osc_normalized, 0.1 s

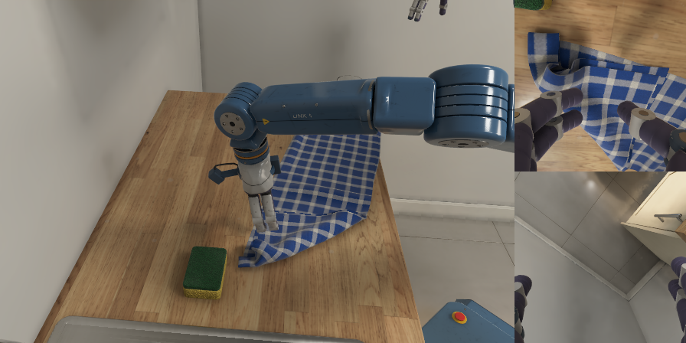R 693 -256 227, -2 7 -100, 5 100 7, 126, tips 0 -75 146, 12 74 147, -12 74 147. L 449 612 70, -10 -19 -98, 77 -64 5, 32, tips 0 25 145, 12 -24 147, -12 -24 147. Camera -14 1048 646, 60 -53 -60, -65 -76 2

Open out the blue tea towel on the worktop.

[0.000, 0.000, 0.000, 0.000, 0.000, 0.000, -1.00, 0.000, 0.000, 0.000, 0.000, 0.000, 0.000, 0.000, 0.000, 0.000, 0.028, -0.052, -0.004, 0.049, 0.014, 0.092, 0.49, 0.000, 0.000, 0.000, 0.000, 0.000, 0.000, 0.000, 0.000, 0.000]
